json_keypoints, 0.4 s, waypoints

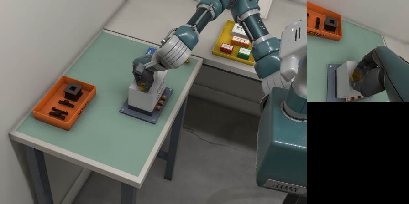R 474 -169 121, 1 1 -100, 78 -63 0, 8, tips 10 30 124, 16 61 125, 7 45 63, -10 42 56, -22 41 51. Base. Camera 294 740 977, 11 -70 -71, -97 -22 7
{"arm": {"points": [472.9, -169.4, 240.6, 463.0, -159.6, 120.6, 485.0, -177.5, 120.7], "thumb": [10.0, 29.7, 124.0], "index": [16.4, 61.3, 124.9], "middle": [6.8, 44.8, 62.6], "ring": [-9.8, 42.2, 56.1], "little": [-21.8, 41.4, 51.2]}, "base": [0.0, 0.0, 0.000]}

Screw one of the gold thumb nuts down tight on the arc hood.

{"arm": {"points": [472.5, -170.3, 241.0, 469.0, -161.0, 121.0, 477.5, -179.1, 121.1], "thumb": [21.9, 65.3, 108.1], "index": [21.4, 31.3, 109.9], "ring": [-9.9, 42.7, 55.5], "little": [-21.4, 41.4, 51.2]}, "base": [-0.1, 0.1, 0.001]}
